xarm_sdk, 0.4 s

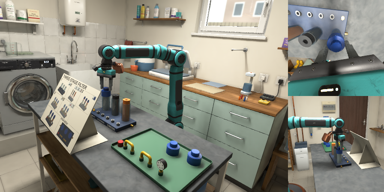R 619 250 1038, 0 0 -100, 85 -53 0, 54. Base. Camera 528 1410 1378, -13 -94 -31, -99 11 7
arm.set_servo_cartesian([618.9, 249.8, 1038.0, -179.9, 0.0, 57.7])
arm.set_gripper_position(419)
base.move(0.0, 0.0, 0.0)

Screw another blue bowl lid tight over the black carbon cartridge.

arm.set_servo_cartesian([616.2, 252.7, 1055.0, -179.8, 0.0, 59.2])
base.move(0.0, -0.1, 0.0)
